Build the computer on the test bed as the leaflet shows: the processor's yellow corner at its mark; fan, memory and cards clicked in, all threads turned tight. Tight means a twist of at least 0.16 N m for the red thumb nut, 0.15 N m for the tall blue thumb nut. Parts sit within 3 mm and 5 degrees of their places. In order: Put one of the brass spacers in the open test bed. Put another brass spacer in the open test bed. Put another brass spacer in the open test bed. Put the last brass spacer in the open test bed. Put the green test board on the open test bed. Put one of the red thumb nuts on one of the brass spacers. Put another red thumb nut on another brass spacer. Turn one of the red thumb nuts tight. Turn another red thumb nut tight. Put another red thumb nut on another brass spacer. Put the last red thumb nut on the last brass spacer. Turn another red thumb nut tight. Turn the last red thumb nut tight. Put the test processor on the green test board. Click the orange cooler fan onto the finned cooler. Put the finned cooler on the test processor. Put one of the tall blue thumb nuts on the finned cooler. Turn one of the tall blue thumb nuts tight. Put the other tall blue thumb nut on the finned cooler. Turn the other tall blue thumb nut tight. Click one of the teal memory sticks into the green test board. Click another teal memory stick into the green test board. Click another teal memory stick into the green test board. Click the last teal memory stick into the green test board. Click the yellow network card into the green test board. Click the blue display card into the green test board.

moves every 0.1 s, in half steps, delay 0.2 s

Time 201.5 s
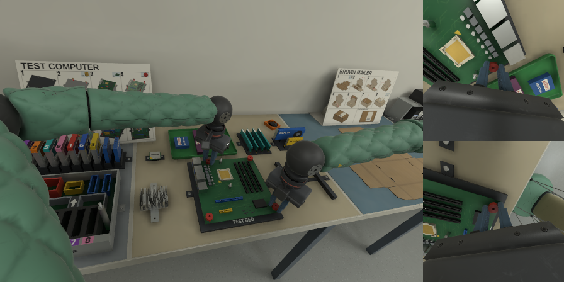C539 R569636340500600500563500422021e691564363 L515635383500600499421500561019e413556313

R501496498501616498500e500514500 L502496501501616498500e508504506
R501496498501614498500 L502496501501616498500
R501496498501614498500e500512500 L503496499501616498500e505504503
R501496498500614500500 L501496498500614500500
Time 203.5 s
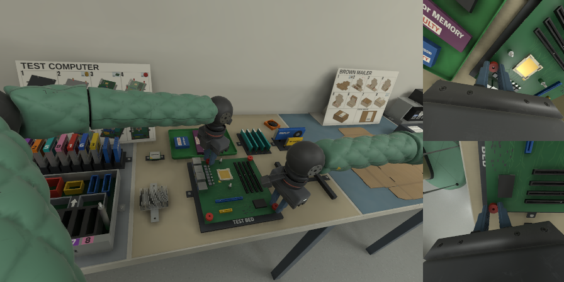C539 R569636340500600500454500589019e692577361 L516635383500600500565500424019e413555314

hold
hold
R499498497500500500500
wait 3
R501496498501456498510 L499496497500458500510
R501496498501414498509 L499496497500416500509e504506505
R503496499500394500500e497486501 L499496497500394500500
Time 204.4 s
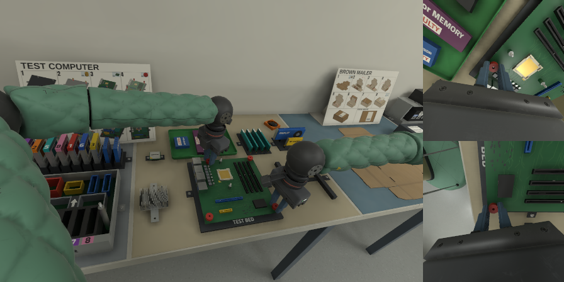C539 R569636340499600500455500589019e693578361 L516635383500600500565500424019e413555313

R501496498500390500500 L499496497500390500500
R499496497500388500500e498486504 L501496498500390500500
R499498497500386500500 L500498500500388500500
R498498499500386500500e498484504 L498498499500386500500e506506506
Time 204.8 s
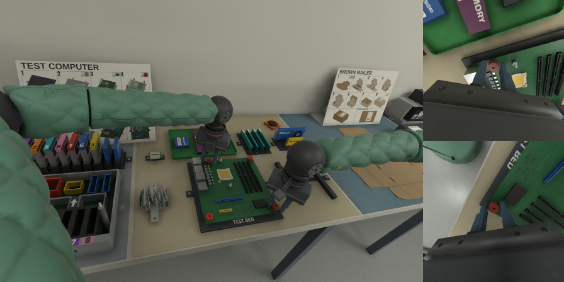C539 R569635340500600500409500541028e693575362 L516635383500600500598500482028e413555313

R499498497500386500500 L499498497502386501500
R499496497500386500500 L499494497502386501500
R498496495500386500500e498484504 L499496497500386500500e507510504
R499496497500388500500 L499496497500386500500
